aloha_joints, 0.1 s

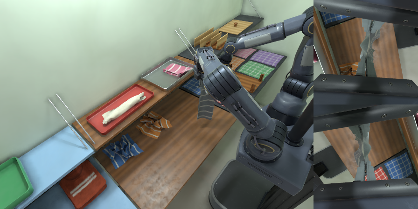R joints -72 33 -53 102 9 49 -50, 439 -19 380, 24 11 -96, 90 -39 19, 4. L joints 11 32 47 95 -37 65 -63, 470 57 382, 12 -21 -97, -93 33 -19, 2. Torso joints 591. Base. Camera 45 778 1013, 56 -47 -69, -71 -70 -10
[0.191, 0.555, 0.823, 1.661, -0.645, 1.129, -1.107, 0.02, -1.264, 0.569, -0.920, 1.787, 0.165, 0.861, -0.872, 0.04, 0.591, 0.000, 0.000, 0.000]

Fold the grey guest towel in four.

[0.161, 0.495, 0.814, 1.652, -0.639, 1.119, -1.005, 0.01, -1.261, 0.523, -0.920, 1.741, 0.108, 0.893, -0.941, 0.02, 0.591, 0.000, 0.000, 0.000]
